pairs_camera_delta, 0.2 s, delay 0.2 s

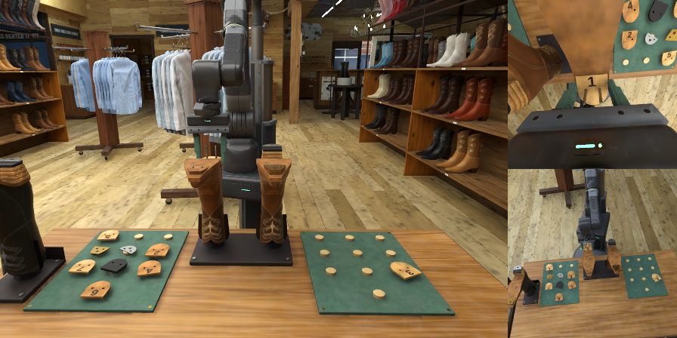R -119 -32 944, 2 96 29, -100 1 3, 57. Base. Camera 1209, -1 -96 -28

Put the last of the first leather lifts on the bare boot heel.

position x=+0 y=-2 z=-1 rotation rx=-0.1 ry=+0.0 rz=+0.0 grip=+15 | base forward=+0 left=+0 turn_left=+0.0
